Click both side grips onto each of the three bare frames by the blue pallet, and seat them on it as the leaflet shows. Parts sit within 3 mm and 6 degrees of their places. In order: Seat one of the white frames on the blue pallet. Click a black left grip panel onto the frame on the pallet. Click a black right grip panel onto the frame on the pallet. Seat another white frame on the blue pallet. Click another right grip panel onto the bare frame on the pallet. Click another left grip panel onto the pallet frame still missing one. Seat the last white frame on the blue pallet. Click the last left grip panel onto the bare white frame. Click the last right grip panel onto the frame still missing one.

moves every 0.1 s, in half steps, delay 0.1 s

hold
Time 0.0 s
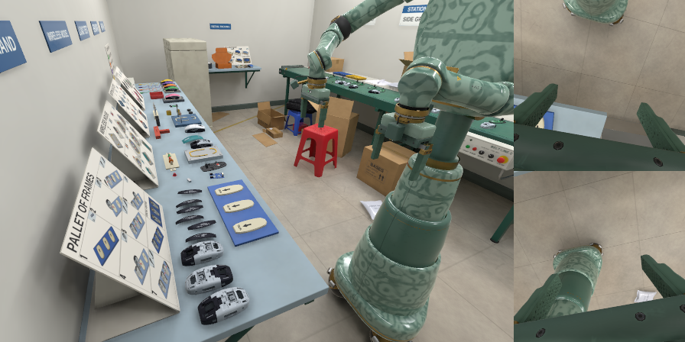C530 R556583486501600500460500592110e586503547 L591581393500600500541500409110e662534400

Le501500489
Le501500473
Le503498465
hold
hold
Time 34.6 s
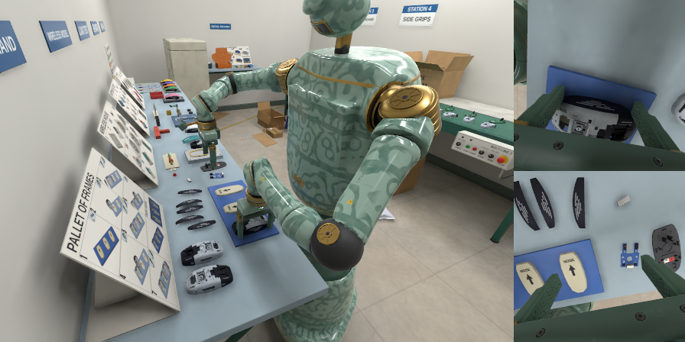C530 R457617469501600500460500592110e474557539 L503643399497600505410500456093e538586332

L502494499
hold
L500496500
L500498500
hold
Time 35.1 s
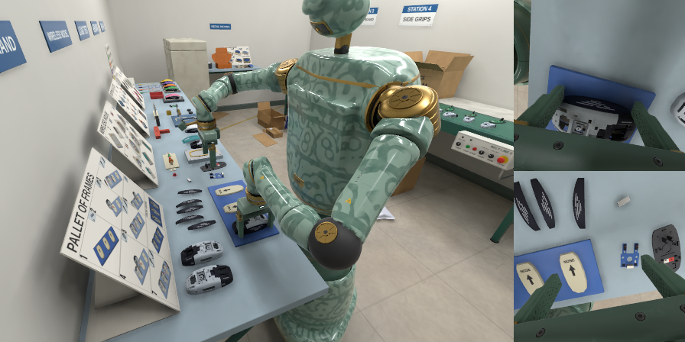C530 R457617469501600500460500592110e474557539 L503642399498600504411500455093e537585332

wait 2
R495506480504486501500 L501504498
R488512460508468502495 L501506498500500500510
R484514444514450504500 L501504498
R480516435517434505500 L502498501
R477520430522420502500 L502480501
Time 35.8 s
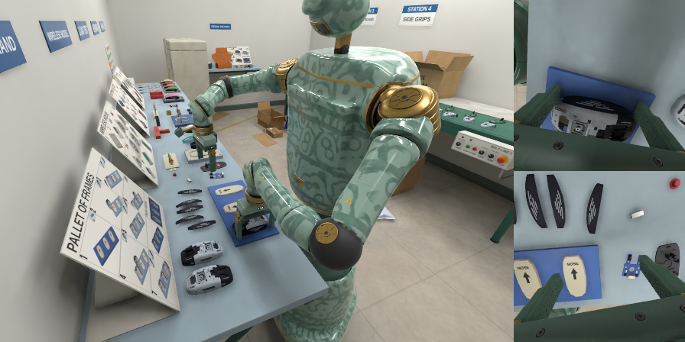C530 R455619463500600504445496584105e468561529 L503643398498600504411500455103e538585332

R476520432527414499500 L501460498
R476522432530412495500 L502438484
R476526432531414492497 L506424469500502500500
R478530432530418489497 L510420447498506499500
R479534437528424487500e509536401 L511422426497506497500
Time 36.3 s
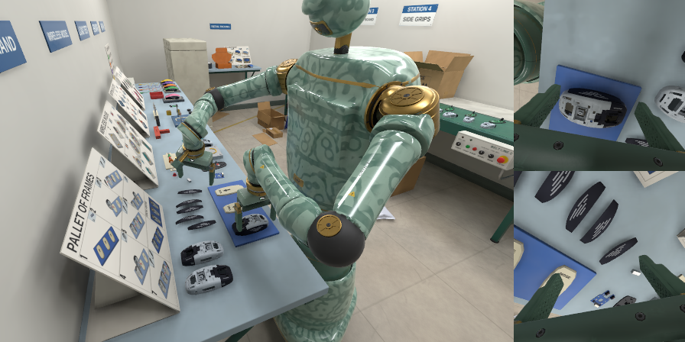C530 R448626442490596527401487510102e460567500 L504630395498600504410500456103e536577327

R484540450524440488500e517540418 L512424416497506497500
R489542464519456490500e521538437 L513428412497508497500
R495538480510476494500 L513436417497508497500
R498534493502492499500 L512442423497506497500
R498520499 L511448433e549466469
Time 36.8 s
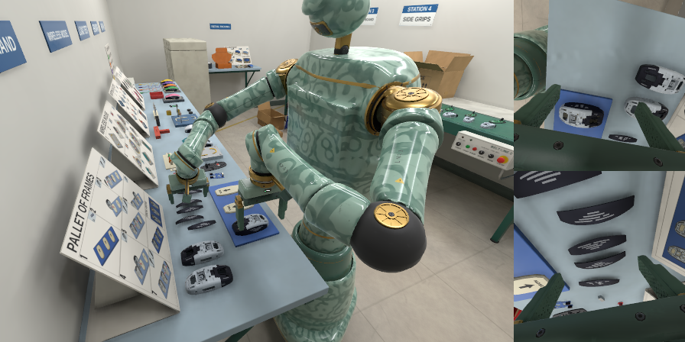C530 R444636430483591539409501459102e464576480 L507610373499600502407500462103e547560312

L508460444498504499500
L507470456498504499500
L506480470
L502488486
hold
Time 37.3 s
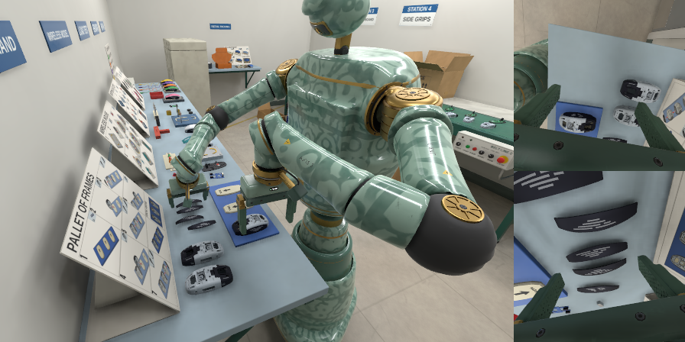C530 R444639430483591539409500459102e465578479 L509600359500600500406500465103e557553306

hold
L502500501
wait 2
R502518501500498500500 L500500500
R500536500
R500536500500498500500
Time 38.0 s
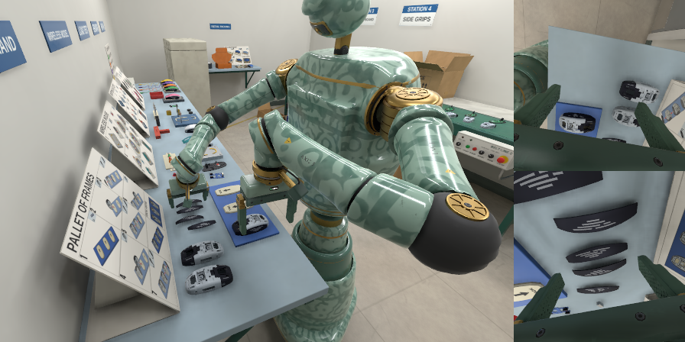C530 R444639430483591538409500459102e465579479 L509600359500600500406500465103e558552306

R500526500
R502516501
hold
hold
hold
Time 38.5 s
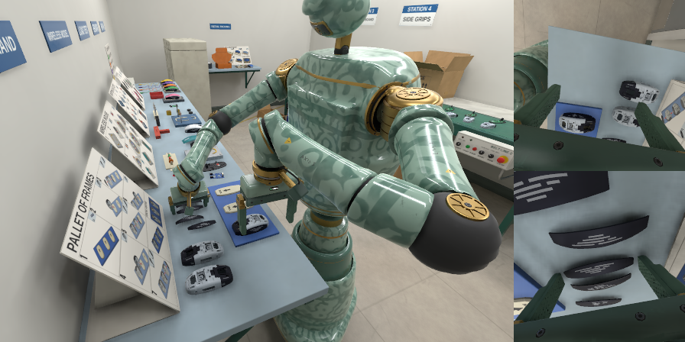C530 R444646430483591539409501458102e467582478 L509600359500600500406500465103e557552306

R502502501499500502490
hold
hold
hold
R500498500
R500492500
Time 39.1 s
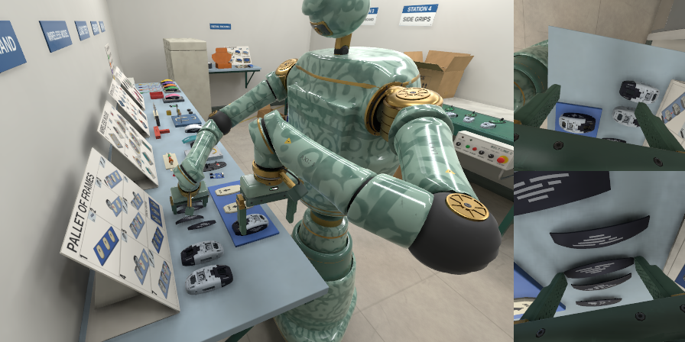C530 R444646430482590539409500458094e467582478 L509600359500600500406500465103e557552306

R500478500
R500462500
R501464502
hold
hold
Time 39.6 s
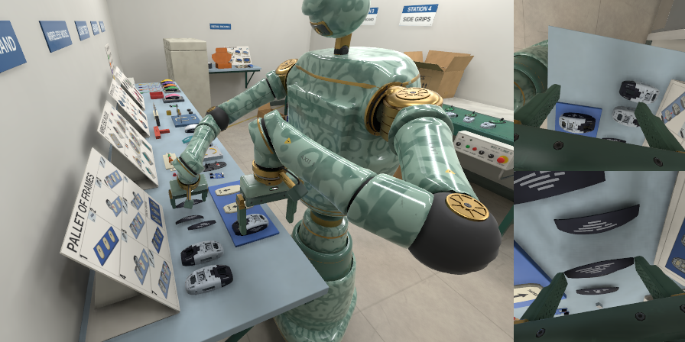C530 R444640430482591538409500457094e465578479 L509600358500600500406500465103e558552306

hold
R501498498
R502490499
R504474499
R518460496498500499500
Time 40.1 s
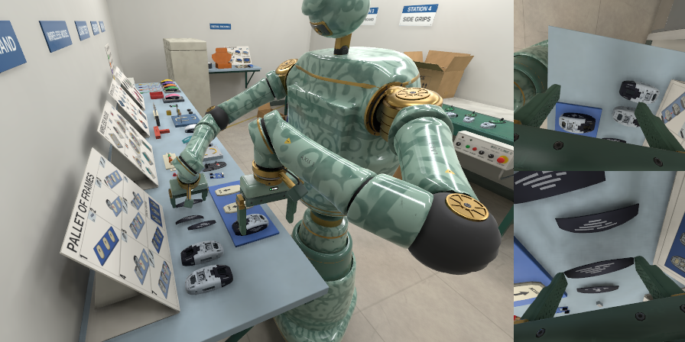C530 R444638429482590538409500458094e465578479 L509600358500600500406500465103e558552306

R544454491497500497500
R572458484493502496500
R597472478489502495500
R612488473487504493500e501496488
R617498473486504492500e509510482
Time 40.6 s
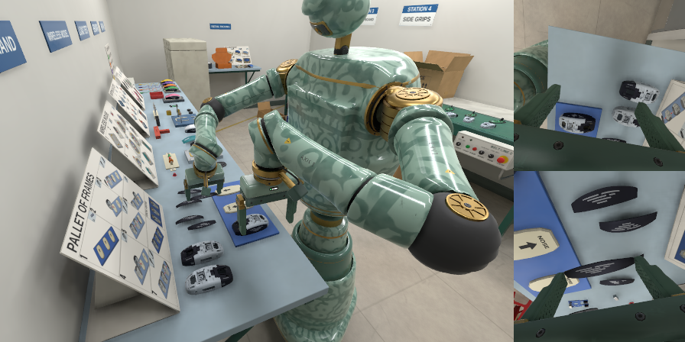C530 R462628425484593532409499458094e461571480 L509600358500600500406500465103e558552306

R614504474486504492500e511516480
R610508475487502493500e513520474
R595516477489502493500
R577524481491502494500
R553528487
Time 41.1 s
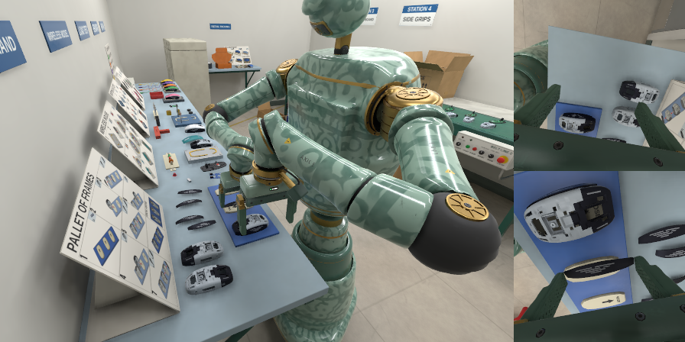C530 R488630419490597522408499461094e464575474 L509600358500600500406500465103e557552306

R524530494497500497500
R509524498
hold
R501502502
hold
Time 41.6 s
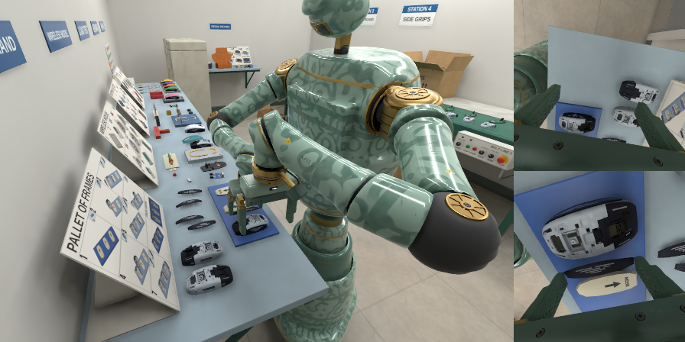C530 R495636417492598519408500461094e468581472 L509600359500600500406500465103e557552306

hold
R503506497506502502496
R506514493511502505509
R506516491516500508500
R504514491518500509500
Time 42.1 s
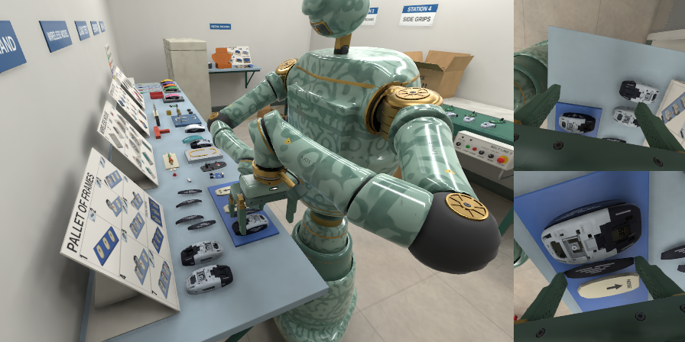C530 R495639416490596525408500462094e469580469 L509600358500600500406500465103e558552306

R504512493518500509500
R504514493513500505500e516504469
R503510497485500494500e505532534
R501506502457500483500e499556601
R498504506444500475500
